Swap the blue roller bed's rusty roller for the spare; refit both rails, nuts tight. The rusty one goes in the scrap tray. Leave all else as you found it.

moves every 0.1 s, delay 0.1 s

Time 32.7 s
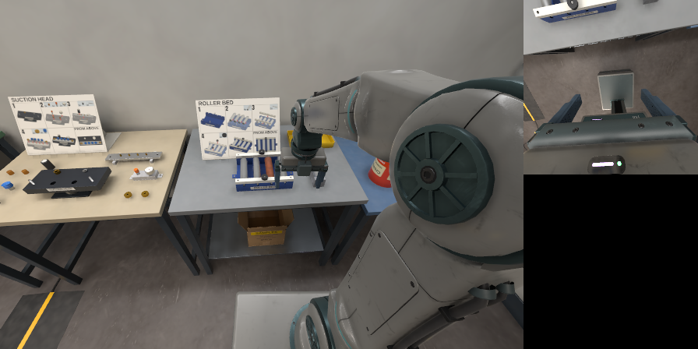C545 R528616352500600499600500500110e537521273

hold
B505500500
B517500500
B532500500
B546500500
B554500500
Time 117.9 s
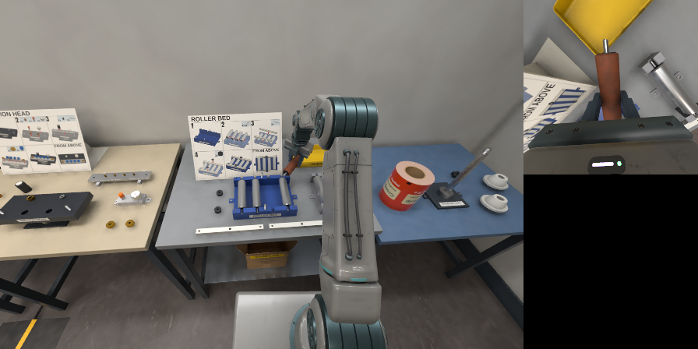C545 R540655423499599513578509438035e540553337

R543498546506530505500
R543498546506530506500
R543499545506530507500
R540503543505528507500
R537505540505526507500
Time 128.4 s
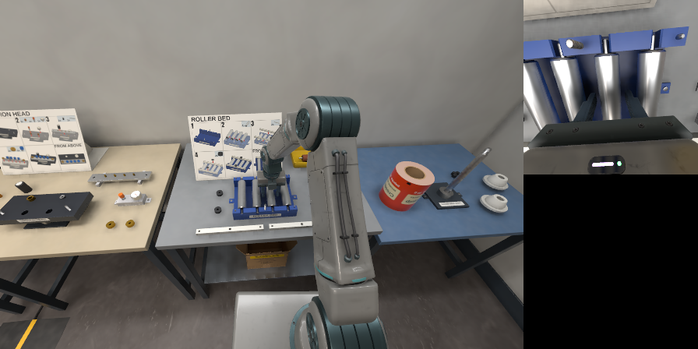C545 R510677391500600500600500507052e531552336

R501491500
R500482500
R500474500
R496467495500495500500
R488462488500486500500e506480478
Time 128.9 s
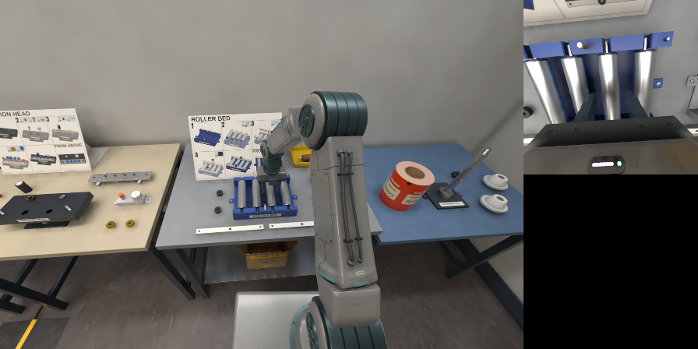C545 R510666391500600500600500510052e532547330

R477468477500474500494
R467483466500462499500
R459495459500454499500
R456500457500452500500
R457500457500451500500
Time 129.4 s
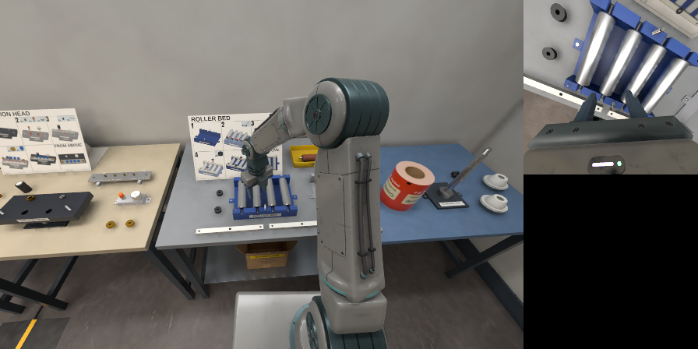C545 R495657376500600501577499564052e531539322

R457500457500451500500
R458504458500453500500
R461511461499456500500
R470520470499467499500
R484526484500482500500
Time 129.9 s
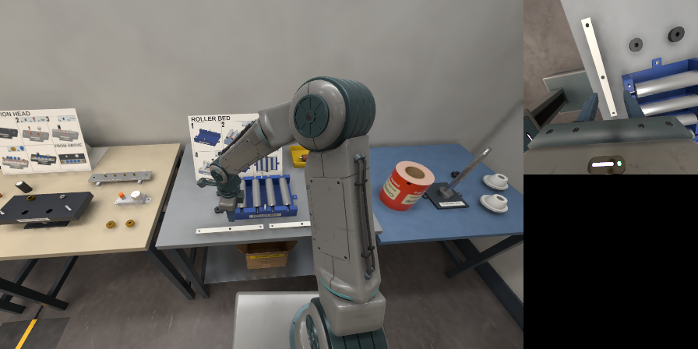C545 R473660355500600500503500600046e526538319

R495523494
R500511499500499500500
R500502500500500500500
hold
hold
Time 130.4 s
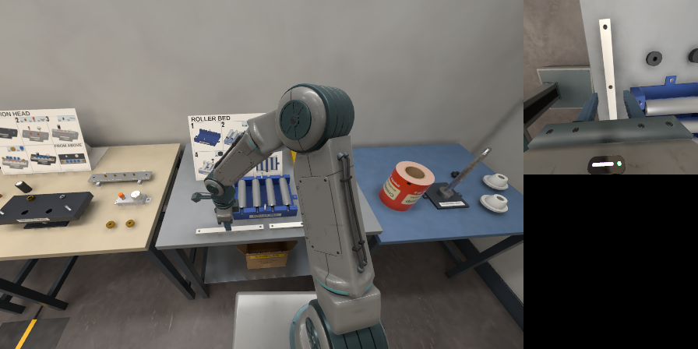C545 R471668352500600500493500600046e521542323

R500508500
R499518500
R498526500
R499527500
R500522499
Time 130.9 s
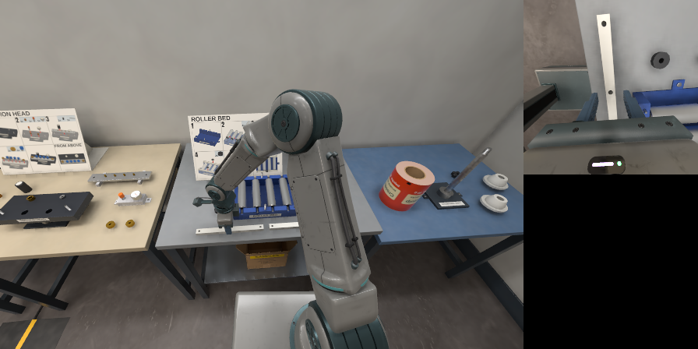C545 R470677352500600500493500600046e517547328

R500515499
R500508500
R500503500
R500501500
hold
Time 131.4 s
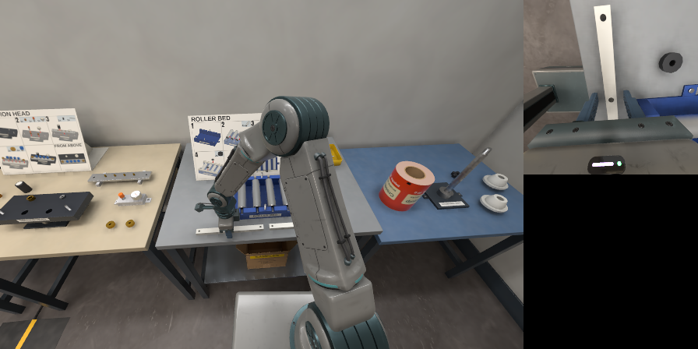C545 R470681352500600500493500600046e514549329

hold
R500500500500500500460
R500500500500500500460
R500500500500500500466
hold
hold
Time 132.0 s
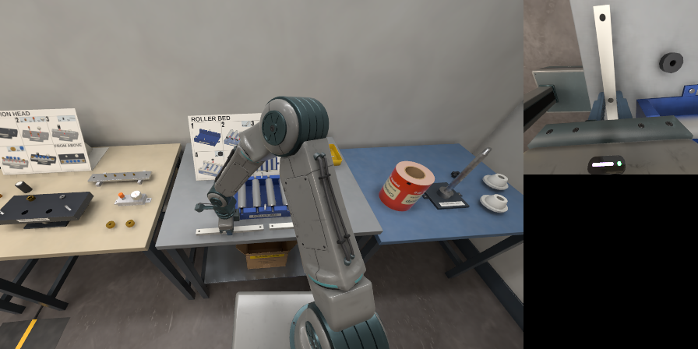C545 R470682352500600500493500600020e514550329

hold
R501494500
R501486500
R500474500
R500466500
R500463500
R502464501e519485486
